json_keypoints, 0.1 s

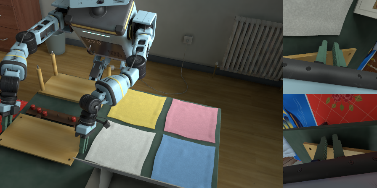R 808 -180 23, 48 1 -88, -88 0 -48, 15. L 803 200 25, 48 0 -88, 88 2 48, 15. Base. Camera 1453 595 981, -74 -18 -65, -29 96 7
{"right": {"points": [750.2, -181.6, 128.5, 823.3, -179.8, 31.8, 792.7, -179.8, 15.0]}, "left": {"points": [746.2, 200.6, 130.5, 818.7, 200.8, 33.3, 788.0, 200.0, 16.7]}, "base": [0.0, 0.0, 0.000]}

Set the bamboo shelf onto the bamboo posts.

{"right": {"points": [749.3, -171.2, 128.4, 822.7, -168.1, 31.9, 791.9, -168.0, 14.9]}, "left": {"points": [745.9, 190.0, 130.5, 818.5, 188.9, 33.4, 787.6, 188.0, 16.6]}, "base": [0.2, 0.1, 0.000]}
